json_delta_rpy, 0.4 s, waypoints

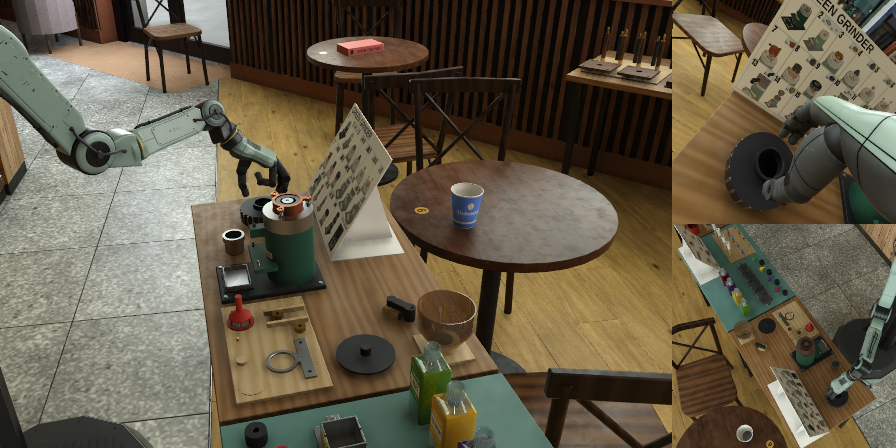R 645 313 887, 0 0 -100, 99 -13 0, 72, tips 20 11 148, 31 101 150, 8 101 150, -13 49 80. Base. Camera 446 -1311 1680, 21 85 -49, 97 -25 -1

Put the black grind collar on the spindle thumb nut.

{"arm": {"position": {"x": 0.7, "y": -0.7, "z": -30.9}, "rotation": {"roll": -0.1, "pitch": -0.1, "yaw": 0.1}, "thumb": {"thumb_x": 0.1, "thumb_y": 0.2, "thumb_z": -0.1}, "index": {"index_x": 0.0, "index_y": 0.7, "index_z": 0.0}, "middle": {"middle_x": 0.0, "middle_y": -0.4, "middle_z": 0.0}, "ring": {"ring_x": 0.0, "ring_y": 0.0, "ring_z": 0.1}}}
